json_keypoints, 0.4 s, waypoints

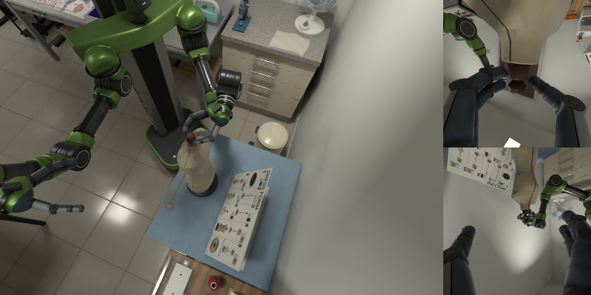R 554 -486 1328, 23 85 -47, -97 22 -9, 126, tips 0 -73 146, 12 72 147, -12 71 147. L 599 -133 1270, 2 -98 -22, 100 2 0, 33, tips 0 26 146, 12 -24 147, -12 -24 147. Base. Camera 928 -275 1921, -33 27 -91, 62 79 1
{"right": {"points": [525.7, -587.9, 1384.8, 624.7, -501.5, 1334.8, 482.6, -469.9, 1321.9], "thumb": [0.0, -72.9, 145.6], "index": [11.5, 72.4, 146.6], "middle": [-11.5, 71.5, 146.7]}, "left": {"points": [596.7, -15.8, 1296.1, 625.3, -132.5, 1270.4, 572.8, -133.5, 1270.3], "thumb": [0.0, 25.5, 145.6], "index": [11.5, -24.1, 146.9], "middle": [-11.5, -24.2, 146.9]}, "base": [0.0, 0.0, 0.000]}

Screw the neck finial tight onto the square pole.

{"right": {"points": [526.1, -588.1, 1384.5, 625.1, -501.8, 1334.6, 483.1, -470.0, 1321.7], "index": [11.5, 73.2, 146.6], "middle": [-11.5, 71.8, 146.6]}, "left": {"points": [513.8, -51.3, 1297.7, 614.1, -117.6, 1272.7, 576.2, -154.1, 1272.7], "thumb": [0.0, 25.7, 145.6]}}
